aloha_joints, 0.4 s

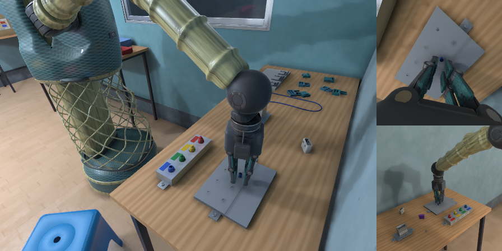R joints 112 24 -11 54 3 -56 65, 895 -627 45, 0 0 -100, 100 -4 0, 18. Torso joints 589. Camera 888 -1018 465, -25 78 -57, 96 25 -7
[1.948, 0.411, -0.198, 0.946, 0.051, -0.969, 1.129, 0.16, 0.589]

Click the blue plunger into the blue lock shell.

[1.943, 0.412, -0.197, 0.943, 0.051, -0.968, 1.128, 0.16, 0.589]
